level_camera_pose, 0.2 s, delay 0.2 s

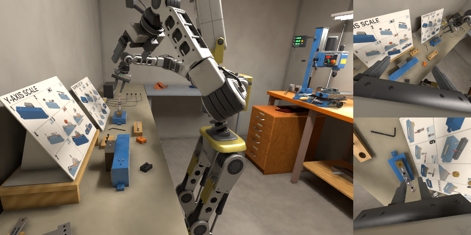R -362 258 1287, -31 94 12, -95 -31 -7, 30. L -148 28 690, -55 67 50, 62 -8 78, 110. Base. Camera 480, 2 32 95, 100 -5 0
R409565572469594512405469493030 L463507422445567550562492578110 B500500500

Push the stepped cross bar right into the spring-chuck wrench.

R411566562464593505411464529030
